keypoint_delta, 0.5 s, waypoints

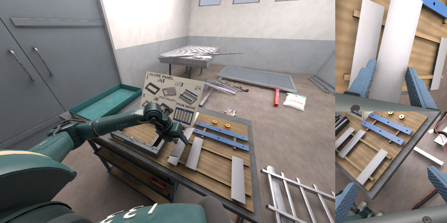R 473 251 89, -28 70 65, 93 5 36, 110. L 60 423 324, 54 84 5, 77 -47 -43, 47. Base. Camera 540, 0 61 79, 100 0 0

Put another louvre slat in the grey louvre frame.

R500500500500500500500500500 L326497589539433473579457454 B500500500
